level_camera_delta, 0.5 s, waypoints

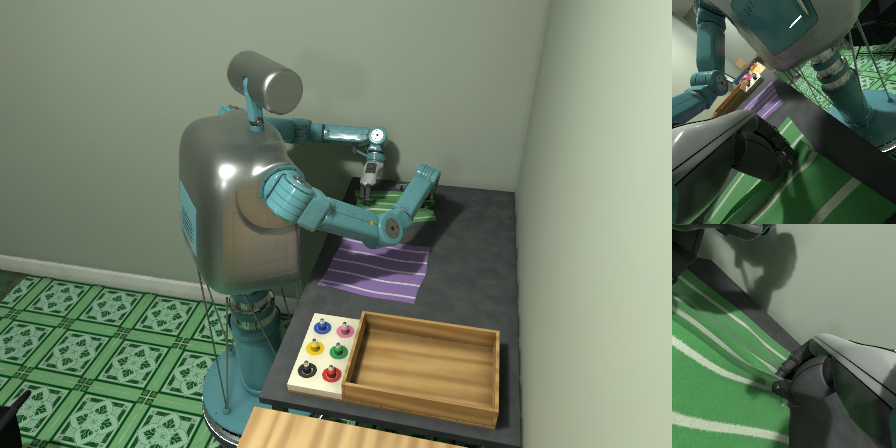R 262 1055 1576, 2 100 10, 25 -10 96, 1, tips 16 43 122, 21 58 125, 4 60 124. L 71 1054 1605, -2 99 -10, 24 10 96, 0, tips 16 -45 122, 21 -58 124, 5 -58 124. Base. Camera 1072, -2 58 81, 100 4 0

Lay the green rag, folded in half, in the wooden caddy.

R498475500500500500499t500505499i500494498m500499500 L502476500t501498499i500505498m500501500 B500500500
